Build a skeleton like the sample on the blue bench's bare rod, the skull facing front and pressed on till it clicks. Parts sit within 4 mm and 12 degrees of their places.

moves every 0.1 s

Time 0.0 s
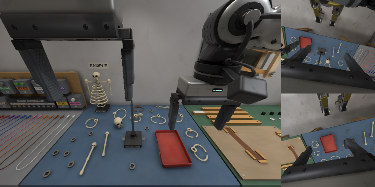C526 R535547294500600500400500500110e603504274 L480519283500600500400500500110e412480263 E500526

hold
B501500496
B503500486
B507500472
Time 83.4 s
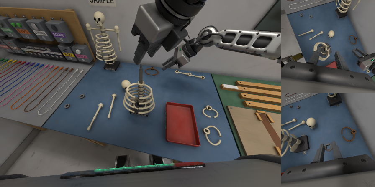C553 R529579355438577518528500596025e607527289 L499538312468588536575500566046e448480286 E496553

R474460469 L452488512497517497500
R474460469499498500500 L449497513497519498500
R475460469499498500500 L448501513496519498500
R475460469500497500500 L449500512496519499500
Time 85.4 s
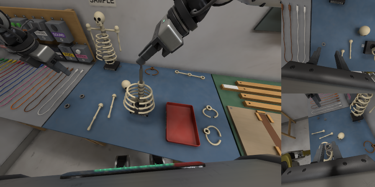C553 R499544317437576514521500598025e603505289 L416572331509597524594499466046e374520255 E496553

L500557500
L500556500e501510504
L497554501
L494550502
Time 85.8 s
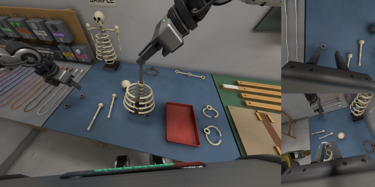C553 R499543317437576514521500598025e603505289 L415593331509597524594500466046e374525257 E496553

L490538502
L488524502
L490511502
L494504501
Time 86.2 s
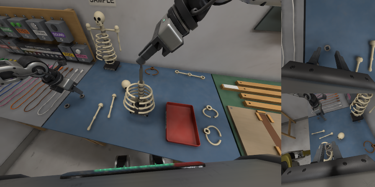C553 R499543317437576514521500598025e603505289 L411605332509597524594499466046e375528258 E496553

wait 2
L500500500
hold
R499501500
R499508500
R499515500
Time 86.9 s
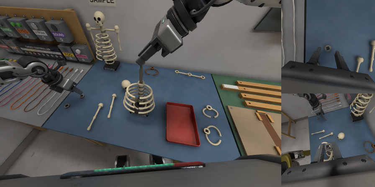C553 R499545317437576514521500598025e602505289 L410605332509597524594500466046e375528258 E496553

R500518500
R500519500
R500525500e499506503
R500531500
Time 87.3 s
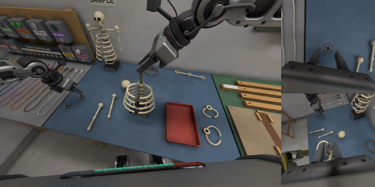C553 R499552317437576514521500598025e603508290 L410605332509597524594500466046e375528258 E496553

R500532500
R500531500
R500522500
R500513500500500500520
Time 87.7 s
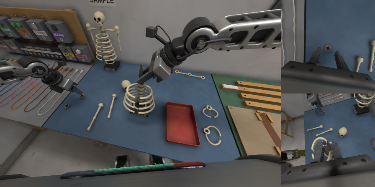C553 R498566317437576514521500598025e602513292 L410605332509597524594500466046e375528258 E496553

R500506500
hold
hold
hold
hold
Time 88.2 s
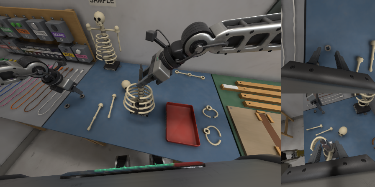C553 R498568317437576514521500598045e602514292 L410605332509597524594500466046e375528258 E496553

R508494498
R516489497
R523485495
R526486493500498500500
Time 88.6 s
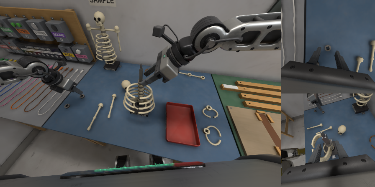C553 R504564316437576514521500598045e608514287 L410605332509597524594499466046e375528258 E496553

R529495491500493500500
R531506488500488500497
R531515486499484500500
R531519485500482499500
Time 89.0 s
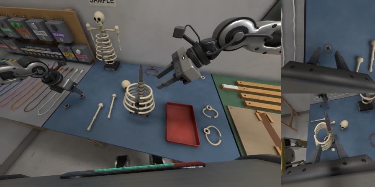C553 R517565311435576504506500600045e617520276 L410605332509597524594499466046e375528258 E496553

R531521485500481500500e514512479
R531521484500481500500
R532521485500481500500
R532521485500481499500
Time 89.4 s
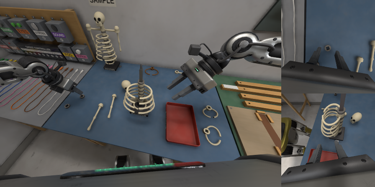C553 R531574304437576486478500598042e622525268 L410605332509597524594500466046e375528258 E496553

R532521485500481499500
R532521485500481500496
R532521485500481500500
R533521485500481500500
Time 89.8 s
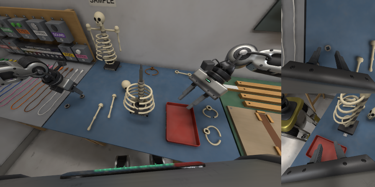C553 R545583297443576469452500588038e624528263 L410605332509597524594500466046e375528258 E496553

R533521485500482500500
R533520485501482500500
R533520486501481499500
R534521486500481499497
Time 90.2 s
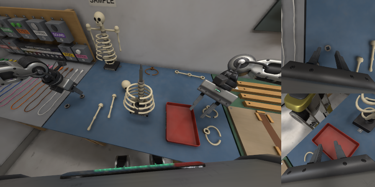C553 R559592291453577455431500572038e626530260 L410605332509597524594500466046e375528258 E496553

R535522486500481499500
R535522485500482500500
R532520487500487500500
R526516490500492500500
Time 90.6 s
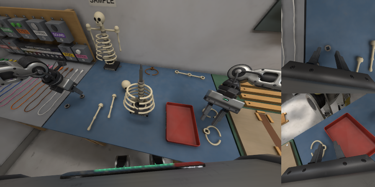C553 R574601285466576445415500553035e626531258 L410605332509597524594500466046e375528258 E496553

R517510493500496500500
R509506496500498499500
hold
R501501500
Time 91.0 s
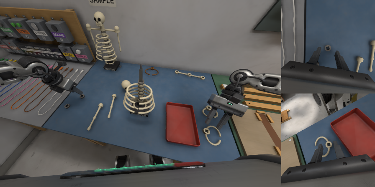C553 R578604283468577444413500549035e627532256 L410605332509597524594500466046e375528258 E496553

hold
hold
hold
R499507497
R498515494
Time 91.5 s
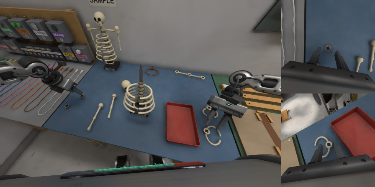C553 R578606282469577444413500549035e627532256 L410605332509597524594500466046e375528258 E496553

R497521492
R497523492e499501506
R497519494
R498511498
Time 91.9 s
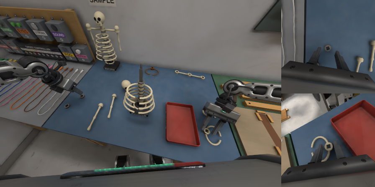C553 R577614279469577444413500549035e626533258 L410605332509597524594500466046e375528258 E496553

R499505499500501500500
hold
hold
R501500500500500500465
